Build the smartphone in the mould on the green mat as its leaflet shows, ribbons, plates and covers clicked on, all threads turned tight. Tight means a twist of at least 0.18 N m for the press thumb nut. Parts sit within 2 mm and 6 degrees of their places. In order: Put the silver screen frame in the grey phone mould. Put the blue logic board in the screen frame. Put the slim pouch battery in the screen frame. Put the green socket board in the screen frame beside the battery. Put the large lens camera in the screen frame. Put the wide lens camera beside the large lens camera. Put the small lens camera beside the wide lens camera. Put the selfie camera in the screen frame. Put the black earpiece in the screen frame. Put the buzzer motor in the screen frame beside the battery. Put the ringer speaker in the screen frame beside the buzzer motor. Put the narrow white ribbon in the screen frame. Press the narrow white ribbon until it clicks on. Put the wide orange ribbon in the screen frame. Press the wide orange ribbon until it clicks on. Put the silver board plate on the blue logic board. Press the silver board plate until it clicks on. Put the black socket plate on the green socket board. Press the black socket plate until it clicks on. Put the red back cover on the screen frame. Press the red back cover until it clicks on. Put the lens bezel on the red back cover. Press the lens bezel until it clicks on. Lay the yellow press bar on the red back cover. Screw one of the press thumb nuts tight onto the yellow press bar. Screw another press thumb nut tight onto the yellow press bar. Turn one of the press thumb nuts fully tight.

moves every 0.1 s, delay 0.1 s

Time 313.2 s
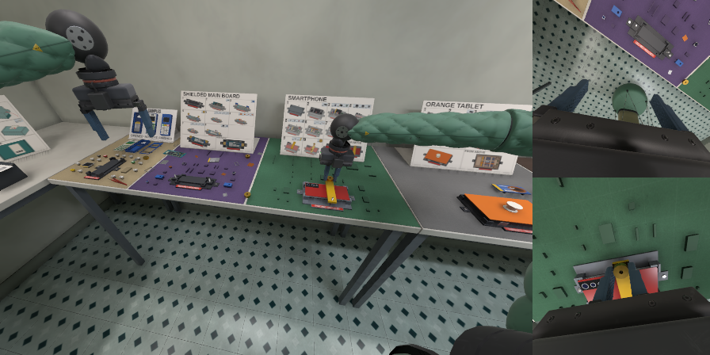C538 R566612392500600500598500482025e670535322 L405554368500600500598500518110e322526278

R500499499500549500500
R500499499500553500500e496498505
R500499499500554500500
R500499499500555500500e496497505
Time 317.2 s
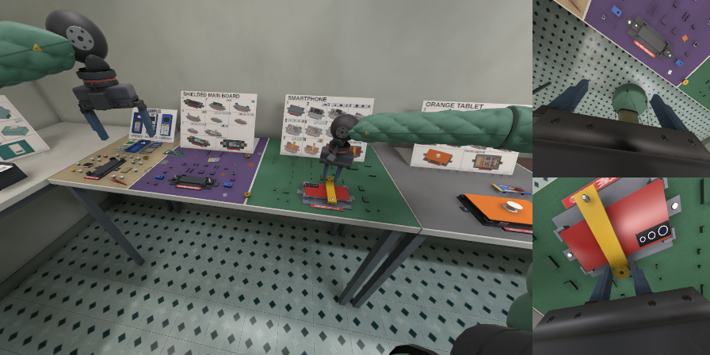C538 R566612392500600500403500525033e669532322 L405554368500600500598500518110e322526278

R500498499501446500500
R499498499501445500500
R500498499500445500500e496502506
R500498499500444500500
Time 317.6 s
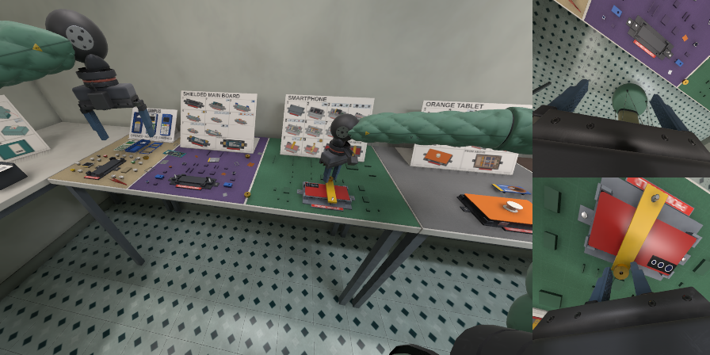C538 R566612392500600500415500447033e670533322 L405554368500600500598500518110e322526278

R500498499500445500500e495500506
R500500499500445500500
R499498499501446500500
R500498499501445500500e496500505
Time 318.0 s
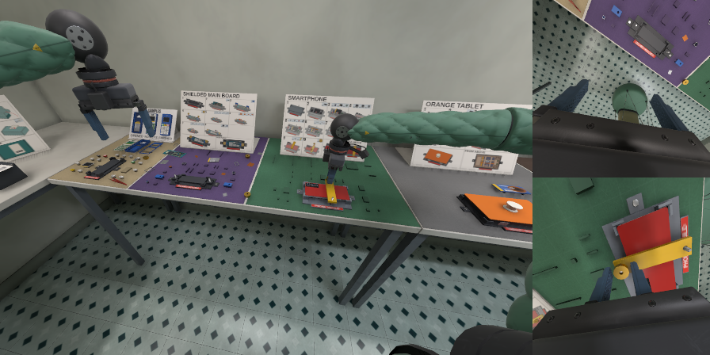C538 R566612392500600500492500400033e670535322 L405554368500600500598500518110e322526278

R500499499500446500500
R499498499500444500500
R500499499500445500500e497502505
R500498499500446500500
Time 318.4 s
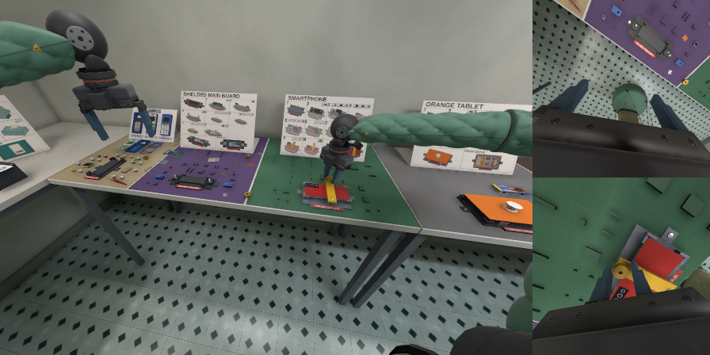C538 R566612392500600500567500426033e670535322 L405555368500600500598500518110e322526278

R499498499500447500500e497501505
R500499499501457500500
R500499499501468500500e497499504
R500499499500482500500
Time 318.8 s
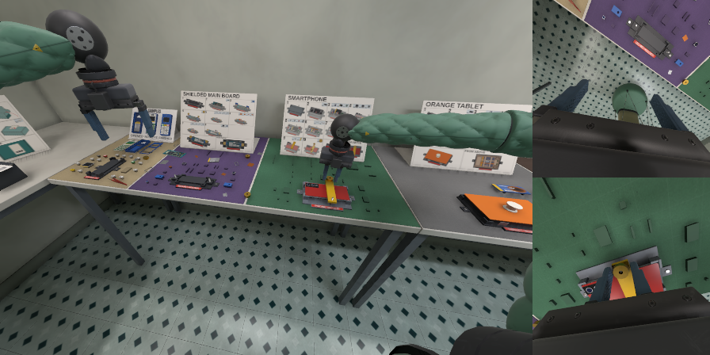C538 R566612392499600500598501482033e670536322 L405554368500600500598500518110e322526278

R499498499500493500489
hold
hold
hold
